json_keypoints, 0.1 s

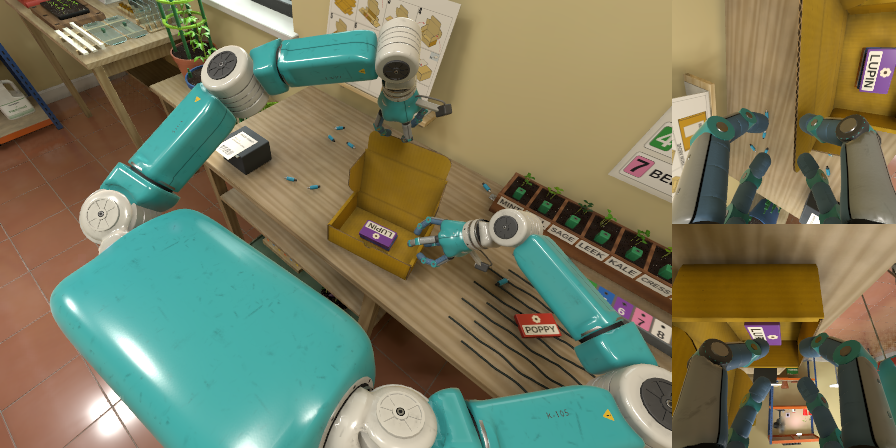R 447 -151 118, -5 66 -75, -75 47 47, 39, tips 0 -26 123, 26 0 123, 0 26 123, -26 0 123. L 555 0 306, 42 3 -90, -58 -76 -30, 39, tips 0 27 123, 27 0 123, 0 -26 123, -26 0 123. Base. Camera -19 -229 733, 51 34 -79, 59 -81 3
{"right": {"points": [453.4, -230.7, 207.4, 469.6, -165.0, 103.9, 425.4, -137.0, 131.8], "thumb": [0.0, -26.2, 123.1], "index": [26.3, 0.0, 123.0], "middle": [0.0, 26.5, 123.1], "ring": [-26.3, 0.0, 123.1]}, "left": {"points": [504.2, -3.5, 414.2, 537.8, -22.5, 296.8, 572.4, 22.5, 314.5], "thumb": [0.0, 26.7, 123.2], "index": [26.7, 0.0, 123.1], "middle": [0.0, -26.1, 123.3], "ring": [-26.5, 0.0, 123.1]}, "base": [0.0, 0.0, 0.000]}

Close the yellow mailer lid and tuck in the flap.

{"right": {"points": [453.0, -224.2, 196.9, 469.3, -158.5, 93.4, 424.9, -130.4, 121.4], "thumb": [0.0, -26.3, 123.0], "index": [26.4, 0.0, 122.8], "middle": [0.0, 26.8, 122.9], "ring": [-26.5, 0.0, 123.0]}, "left": {"points": [503.3, -2.6, 394.7, 536.8, -21.6, 277.2, 571.6, 23.5, 295.0], "thumb": [0.0, 27.0, 123.4], "index": [26.1, 0.0, 123.7], "middle": [0.0, -26.5, 123.4], "ring": [-26.8, 0.0, 123.3]}}
